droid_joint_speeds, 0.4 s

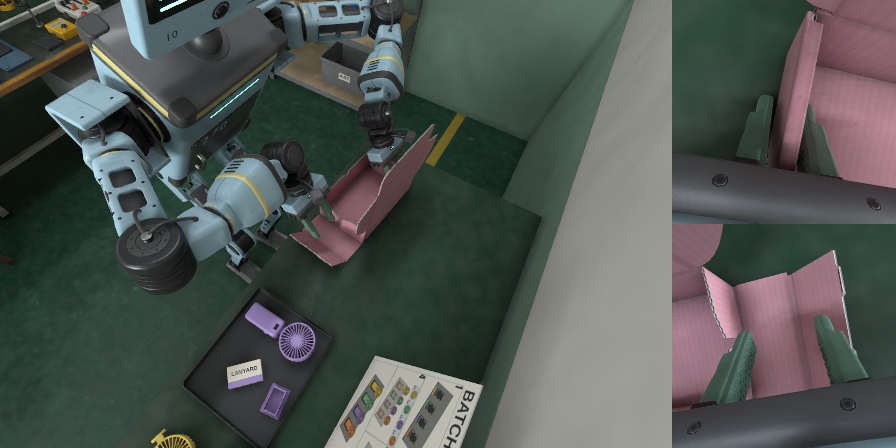R joints 128 29 -100 125 -118 86 -77, 481 -87 887, 49 -2 -87, -8 -100 -2, 50. L joints 125 50 -114 119 51 -60 77, 540 220 803, 50 -5 -86, -10 -100 1, 20. Torso joints 353. Base. Camera 723 -425 1596, -26 44 -86, 84 55 2

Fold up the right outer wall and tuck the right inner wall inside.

[-0.10, 0.86, 0.03, 0.12, 0.29, -0.57, -0.65, 0.54, 0.00, 0.00, 0.00, 0.00, 0.00, 0.00, 0.00, 0.82, 0.000, 0.000, 0.000, 0.000]
